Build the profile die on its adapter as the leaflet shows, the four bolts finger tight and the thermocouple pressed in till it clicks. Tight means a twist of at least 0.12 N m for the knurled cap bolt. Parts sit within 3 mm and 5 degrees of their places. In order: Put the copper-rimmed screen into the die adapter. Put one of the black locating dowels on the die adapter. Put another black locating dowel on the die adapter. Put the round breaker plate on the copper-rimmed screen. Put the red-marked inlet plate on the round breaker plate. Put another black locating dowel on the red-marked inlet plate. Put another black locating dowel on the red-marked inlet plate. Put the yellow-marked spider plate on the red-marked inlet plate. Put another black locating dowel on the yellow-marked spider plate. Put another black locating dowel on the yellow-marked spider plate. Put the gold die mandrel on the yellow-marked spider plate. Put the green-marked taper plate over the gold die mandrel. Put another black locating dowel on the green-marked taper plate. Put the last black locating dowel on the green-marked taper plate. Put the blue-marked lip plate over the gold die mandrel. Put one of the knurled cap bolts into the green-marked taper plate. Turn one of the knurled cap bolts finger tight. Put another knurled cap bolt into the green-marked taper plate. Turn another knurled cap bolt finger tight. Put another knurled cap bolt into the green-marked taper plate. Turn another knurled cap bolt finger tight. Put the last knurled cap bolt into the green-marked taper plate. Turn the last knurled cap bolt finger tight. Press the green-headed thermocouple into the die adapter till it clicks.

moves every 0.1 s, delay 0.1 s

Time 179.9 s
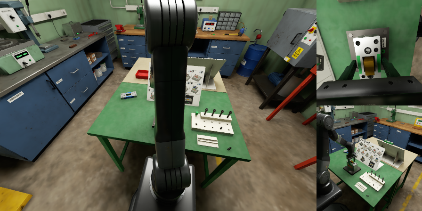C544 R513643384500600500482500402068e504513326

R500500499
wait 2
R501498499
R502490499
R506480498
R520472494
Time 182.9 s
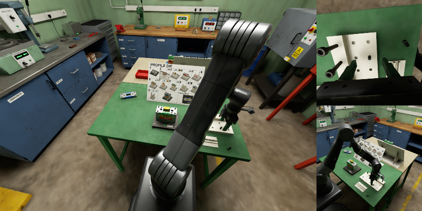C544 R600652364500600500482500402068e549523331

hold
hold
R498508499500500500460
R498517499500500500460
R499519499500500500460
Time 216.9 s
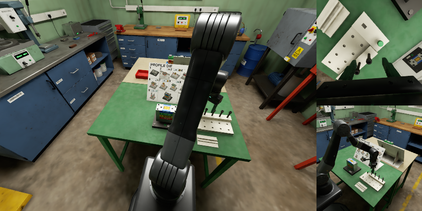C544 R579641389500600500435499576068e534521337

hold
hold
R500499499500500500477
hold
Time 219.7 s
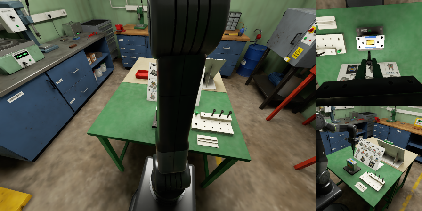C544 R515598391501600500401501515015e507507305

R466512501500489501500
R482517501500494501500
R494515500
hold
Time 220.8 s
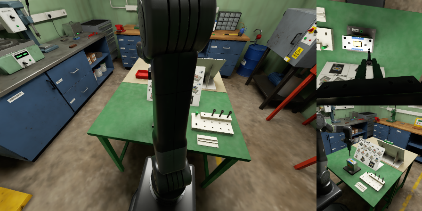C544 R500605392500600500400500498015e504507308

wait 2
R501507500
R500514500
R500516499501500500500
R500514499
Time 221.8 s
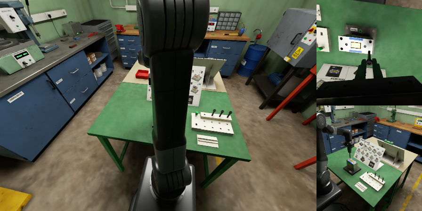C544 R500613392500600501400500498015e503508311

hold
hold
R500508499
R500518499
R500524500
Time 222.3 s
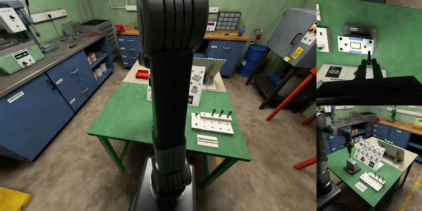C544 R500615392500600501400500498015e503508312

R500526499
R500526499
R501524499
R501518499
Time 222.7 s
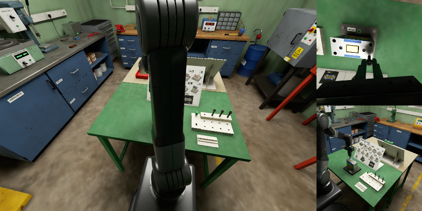C544 R500627392500600501400500498015e501510319

R500511499
R500505499
hold
hold
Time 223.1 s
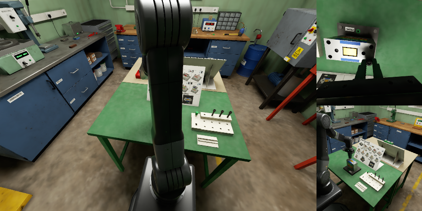C544 R500632392500600501400500498015e500512323

R500501500500523501500
R500501500500546501500
R500501500501554500500
R500501500501555500500
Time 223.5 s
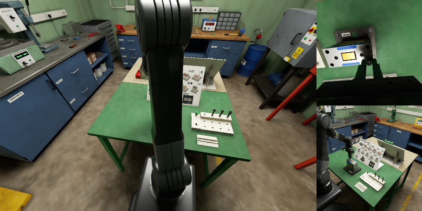C544 R500632392500600501405500531015e500512323

R500501500500555500500
R500501500500556500500
R500501500501556500500
R500501500501555500500
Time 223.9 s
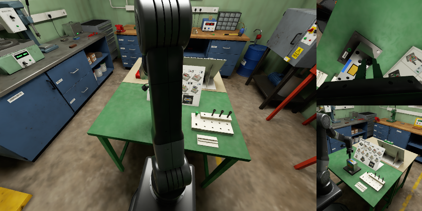C544 R500632392501600500449500586015e500512323

R500501500500555500500
R500501499500556500500
R500501500501556500500
R500501500501555500500
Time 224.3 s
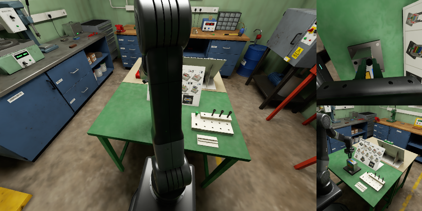C544 R500632392501600500540500592015e500512323

R500501500501555500500
R500501500501556500500
R500501500501556500500
R500501499500555500500
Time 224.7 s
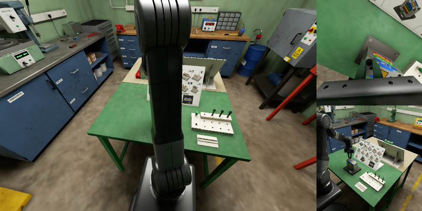C544 R500632392501600499595499532015e500512323

R500501499500555500500
R500501499501556500500
R500501499501556500500
R500501499500555500500
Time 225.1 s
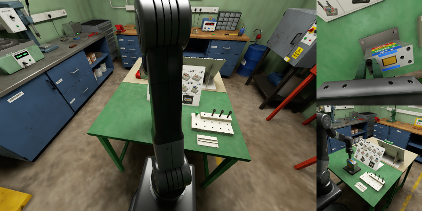C544 R500632392500600499592499461015e500512323

R500501499500555500500
R500501499500556500500
R500501499500556500500
R500501499501556500500
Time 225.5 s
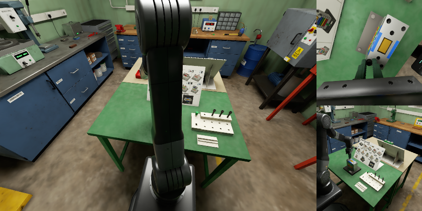C544 R500632392500600499533499406015e500512323

R500501499501555500500
R500501499500555500500
R500500499500556500500
R500500499501552500500
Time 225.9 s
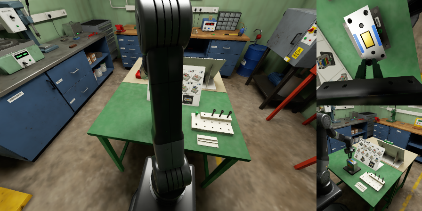C544 R500633392499600500443499418015e500512323

R500500499501532500500
R500500499500511500500
R500500499500502500500
hold
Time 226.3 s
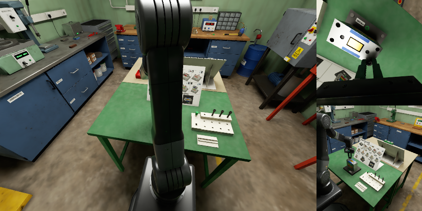C544 R500633392499600500411500455015e500512323

R500501499500500500515
R500501499500500500509
hold
hold
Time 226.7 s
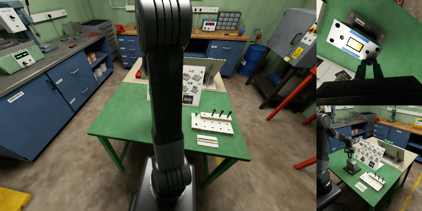C544 R500633392499600500410500456028e500512323

hold
hold
R501499499500496500500
R501499499500475500500
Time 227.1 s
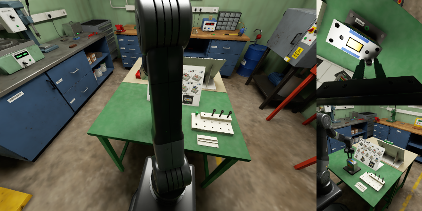C544 R500633392499600500410500455024e500512323

R500499500500453500500
R500499500500444500500
R500499499500442500500
R501500499500442500500
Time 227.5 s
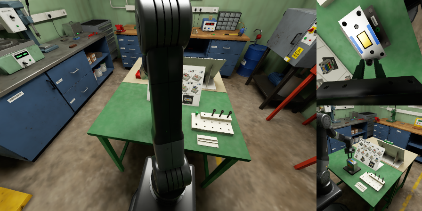C544 R500633392499600500450500413024e500512323

R501500499499442500500
R500499499499442500500
R500499499500441501500
R500500499500441500500
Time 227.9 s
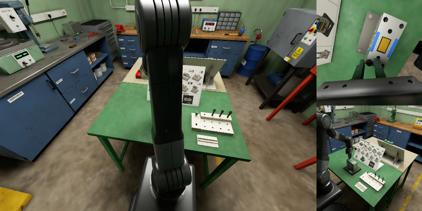C544 R500633392500600499536499407024e500512323

R501500499500442500500
R501499499499442500500
R501499499499442500500
R500500499500442500500
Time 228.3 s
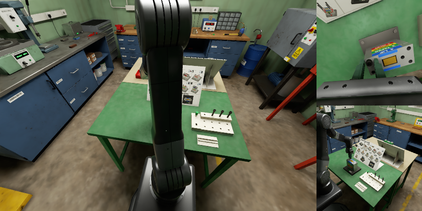C544 R500633392500600499591500459024e500512323

R500500499500442500500
R500499499500441500500
R500499499500441500500
R501499499500442500500
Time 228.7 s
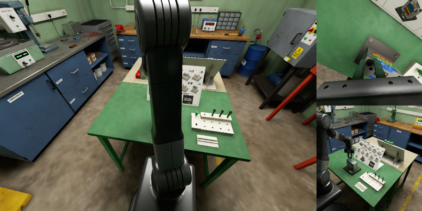C544 R500633392501600499584500554024e500512323

R501499500500442500500
R500499500500442500500
R500500500500442500500
R500500499500442500500
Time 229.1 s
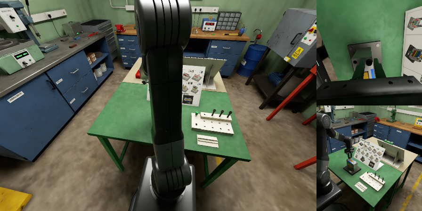C544 R500633392501600500511500599024e500512323

R500499499500442500500
R500499499500441500500
R501499499500441500500
R501500499500442500500
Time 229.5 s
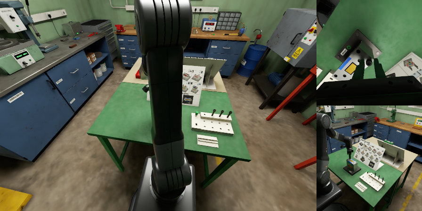C544 R500633392500600501438500579024e500512323

R500500499500446500500
R500500499500466500500
hold
hold
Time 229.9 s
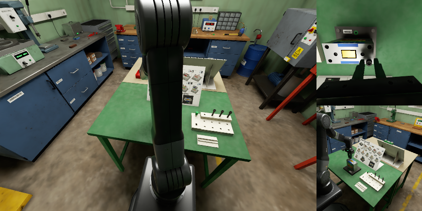C544 R500633392500600501400500506024e500512323

hold
R500499500500500500488
hold
hold
hold
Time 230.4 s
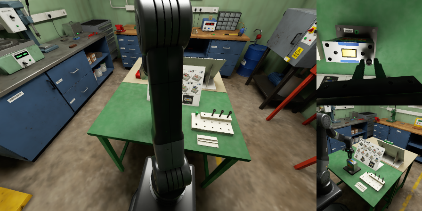C544 R500633392500600501400500504024e500512323

hold
hold
R500499499500513500500
R500500499500537500500
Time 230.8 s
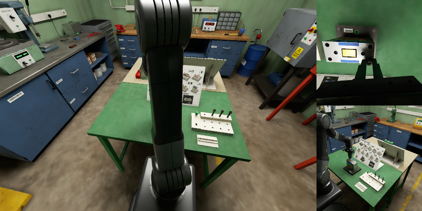C544 R500633392500600501400500507016e500512323

R500500499500553500500
R500500499501558500500
R500500499501558500500
R500500499500558500500
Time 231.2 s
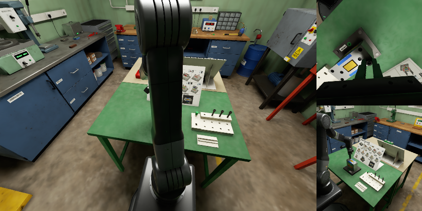C544 R500633392501600501427500568016e500512323

R500500499500558500500
R500500499501558500500
R500500499501558500500
R500500499500559501500
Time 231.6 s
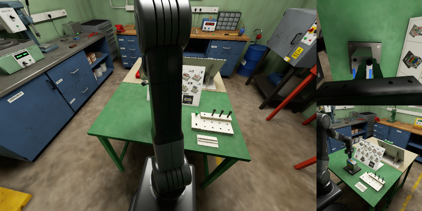C544 R500633392501600500517499599016e500512323

R500499500500559501500
R500499500501558500500
R500499500501558500500
R500499500500558500500
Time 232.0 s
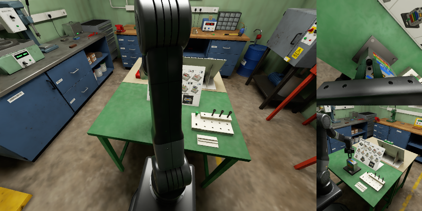C544 R500633391501600499587500549016e500512323

R500499500500558500500
R500499500501559500500
R500500500501559500500
R500500500501558500500
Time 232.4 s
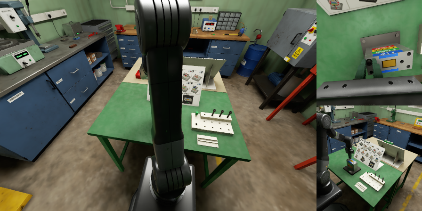C544 R500633391500600499593500463016e500512324

R500500500500558500500
R501500500500558500500
R501500500501558500500
R501500500501559500500
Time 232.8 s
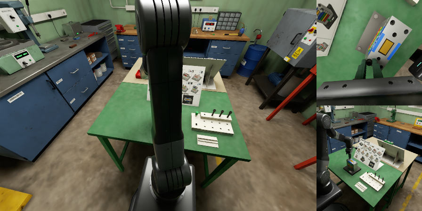C544 R500633392499600499530499405016e500512324

R501500500500559500500
R501500499500558500500
R501500499501558499500
R501500499500558499500
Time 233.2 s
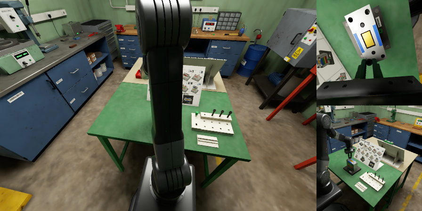C544 R500633392499600500445499417016e501512323

R501499499500545500500
R500499499500522500500
hold
hold
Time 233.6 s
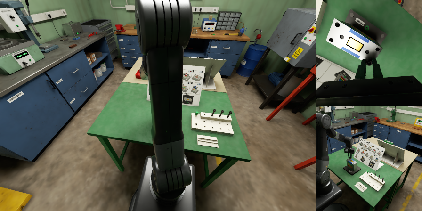C544 R500633392499600500410500455016e500512323

hold
hold
hold
R500499498
hold
hold
R500499498500500500515
R500499498500500500509
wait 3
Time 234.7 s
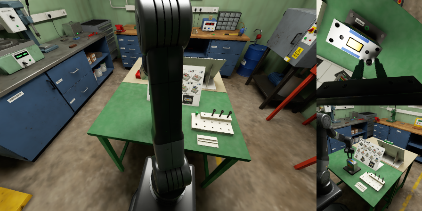C544 R500633391499600500411500455031e500512323

hold
hold
hold
R500499499500487500500
R500499499500463500500
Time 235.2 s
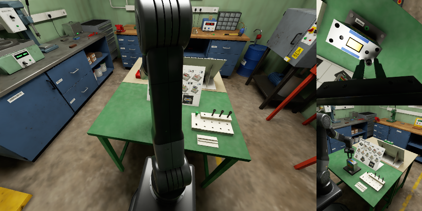C544 R500633391499600500411500455025e500512323

R501499499500447500500
R501500499500442500500
R500500499500442500500
R500500499500442500500
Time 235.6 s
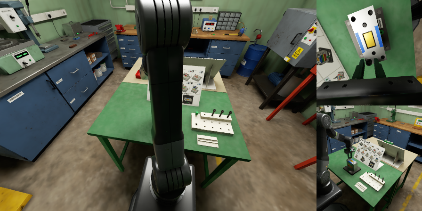C544 R500633391499600500471500404025e501512323

R500499499499442500500
R501499499499442500500
R501500500500441500500
R501500499500441500500
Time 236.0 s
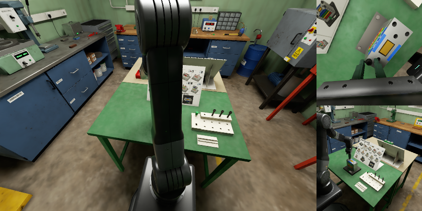C544 R500633391500600499556499417025e500512323

R500499499499442500500
R500499499499442500500
R500500499500442500500
R501500499500442500500
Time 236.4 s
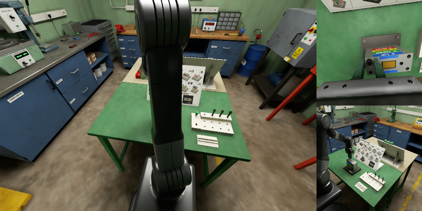C544 R500633391501600499600499491025e500512323

R501499499500442500500
R500499500500442500500
R500499500500441500500
R500499499500441500500
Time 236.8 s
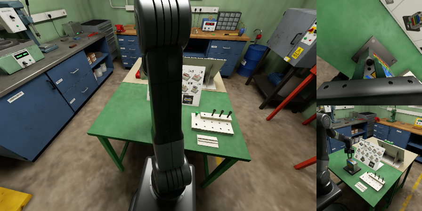C544 R500633391501600500570499571025e500512323

R501500499500442500500
R501500499500442500500
R500500499500442500500
R500499499500442500500
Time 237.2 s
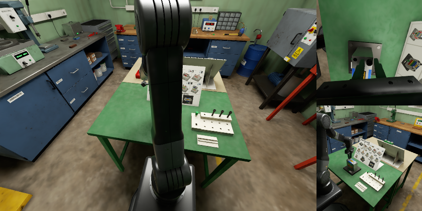C544 R500633391500600501488499599025e500512323

R500499499500442500500
R500499500500442500500
R500500500500442500500
R501500499500441500500
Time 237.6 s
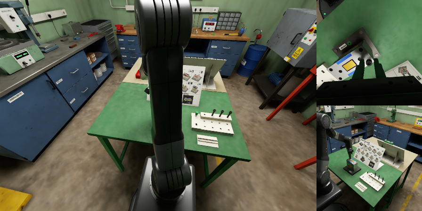C544 R500633392500600501416499554025e500512323

R501499499500455500500
R500499499500479500500
hold
hold
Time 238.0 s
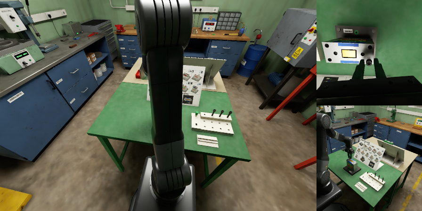C544 R500633392500600501400500505025e500512323

R501500499500500500500
hold
R500499499
R500499499500500500488
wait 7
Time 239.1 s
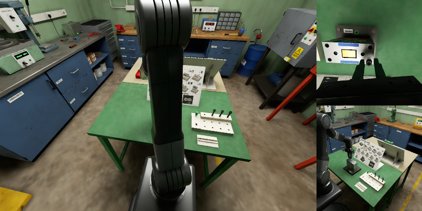C544 R500633391500600501400500504025e500512323

hold
hold
R500500499500513500500
R500500499501537500500
